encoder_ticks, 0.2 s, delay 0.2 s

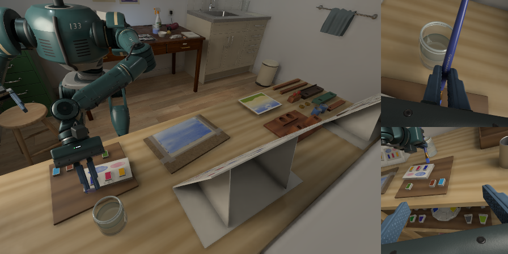R joints 7 32 -6 139 -134 65 10, 441 -141 142, 73 57 -38, 56 -82 -14, 110. L joints 91 18 -105 68 -134 65 86, 708 144 91, 72 24 -65, 32 -95 1, 11. Torso joints 312. Base. Camera 1005 303 531, -72 23 -65, 24 97 7
2129,2413,1978,3633,523,2793,2157,110,3088,2249,858,2820,520,2783,3025,11,312,0,0,2048

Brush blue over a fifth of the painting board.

2129,2413,1978,3633,523,2792,2157,110,3093,2266,856,2885,505,2817,3062,0,312,0,0,2048
